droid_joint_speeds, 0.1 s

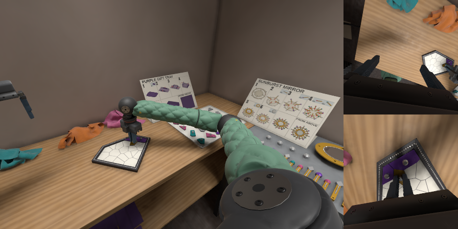R joints 51 61 -49 111 -105 101 123, 708 -399 30, 0 1 -100, -99 -16 0, 11. L joints 105 25 -89 92 -77 96 -112, 788 -9 295, 0 0 -100, 0 -100 0, 110. Torso joints 546. Base. Camera 124 -70 551, 59 -64 -49, -74 -68 1

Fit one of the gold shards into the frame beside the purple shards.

[0.00, 0.00, 0.00, 0.00, 0.00, 0.00, 0.00, 0.76, 0.00, 0.00, 0.00, 0.00, 0.00, 0.00, 0.00, 0.00, 0.000, 0.000, 0.000, 0.00]
